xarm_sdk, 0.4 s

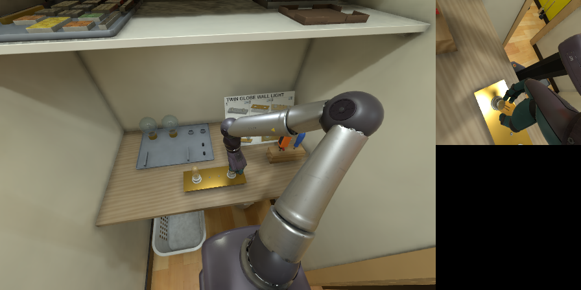R 445 0 966, 35 20 -91, -78 -48 -41, 29, tips 15 24 124, 24 67 125, 6 70 125, -11 42 56, -22 42 51. Base. Camera 20 141 1612, 65 -10 -75, -15 -99 0
arm.set_servo_cartesian([445.4, 0.2, 965.6, -156.0, -0.9, -58.7])
arm.set_gripper_position(259)
arm.move_thumb(15.1, 23.9, 124.1)
arm.move_index(24.2, 66.5, 125.4)
arm.move_middle(5.8, 69.7, 125.3)
arm.move_ring(-10.5, 42.3, 55.9)
arm.move_little(-22.0, 41.5, 50.8)
base.move(0.0, 0.0, 0.0)

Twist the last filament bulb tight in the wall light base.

arm.set_servo_cartesian([443.7, 3.0, 965.1, -155.2, -0.6, -55.7])
arm.set_gripper_position(265)
arm.move_thumb(15.2, 22.8, 124.0)
arm.move_index(24.2, 68.4, 125.2)
arm.move_middle(5.7, 71.7, 125.3)
arm.move_ring(-10.8, 42.6, 55.6)
arm.move_little(-21.3, 40.7, 51.4)
base.move(0.1, -0.1, 0.0)
